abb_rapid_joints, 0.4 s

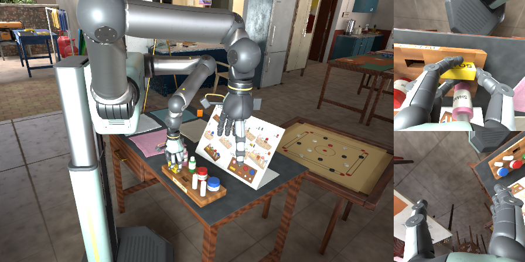R joints -1 138 10 109 -76 47 31, 410 -436 1220, 0 0 -100, 0 100 0, 126, tips 0 -75 145, 23 74 147, 0 74 147, -23 74 147. L joints 95 0 -116 130 -66 -13 157, 262 6 858, 0 0 -100, -51 86 -1, 62, tips 0 38 144, 23 -2 145, 0 -41 146, -23 0 145. Torso joints 751. Base. Camera 230 -1044 1565, 11 89 -45, 99 -11 4
T_ROB_R: MoveAbsJ [-1.3,138.4,10.1,109.3,-76.3,47.4,30.6], vmax, fine, tool0;
T_ROB_R: g_MoveTo 126.1;
T_ROB_R: Set_thumb [0.0,-75.3,145.1];
T_ROB_R: Set_index [23.0,73.6,146.7];
T_ROB_R: Set_middle [0.0,73.6,146.7];
T_ROB_R: Set_ring [-23.0,73.6,146.7];
T_ROB_L: MoveAbsJ [95.4,0.4,-116.1,130.4,-66.2,-12.8,157.1], vmax, fine, tool0;
T_ROB_L: g_MoveTo 61.8;
T_ROB_L: Set_thumb [0.0,38.3,144.4];
T_ROB_L: Set_index [23.0,-1.8,145.3];
T_ROB_L: Set_middle [0.0,-41.2,146.3];
T_ROB_L: Set_ring [-23.0,-0.4,145.0];
Set_torso [751.0];
Set_base [0.0,0.0,0.0];

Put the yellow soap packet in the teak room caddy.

T_ROB_L: MoveAbsJ [95.5,0.4,-115.9,130.5,-66.2,-12.6,157.1], vmax, fine, tool0;
T_ROB_L: g_MoveTo 64.4;
T_ROB_L: Set_thumb [0.0,39.9,144.6];
T_ROB_L: Set_index [23.0,-3.8,145.2];
T_ROB_L: Set_middle [0.0,-42.4,146.4];
T_ROB_L: Set_ring [-23.0,-2.4,145.0];
